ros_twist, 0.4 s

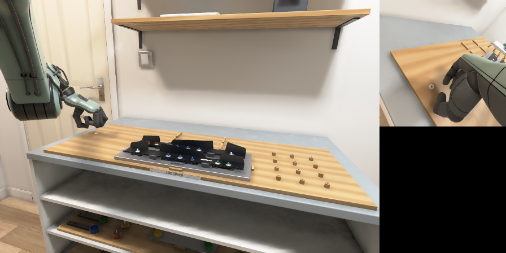R 467 483 41, 8 9 -99, 73 -69 0, 12, tips 22 35 128, 23 78 130, 8 53 89, -13 48 80. Base. Camera -8 -375 312, 78 56 -27, 59 -81 3

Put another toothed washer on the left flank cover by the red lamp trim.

twist: {linear: {x: 0.052, y: 0.018, z: -0.058}, angular: {x: 0.01, y: 0.00, z: -0.01}}
gripper: {position: 0.012}
thumb: {thumb_x: 0.000, thumb_y: 0.000, thumb_z: 0.000}
index: {index_x: 0.000, index_y: 0.000, index_z: 0.000}
middle: {middle_x: 0.000, middle_y: 0.000, middle_z: 0.000}
ring: {ring_x: 0.000, ring_y: 0.000, ring_z: 0.000}
cmd_vel: {linear: {x: 0.000, y: 0.000}, angular: {z: 0.000}}
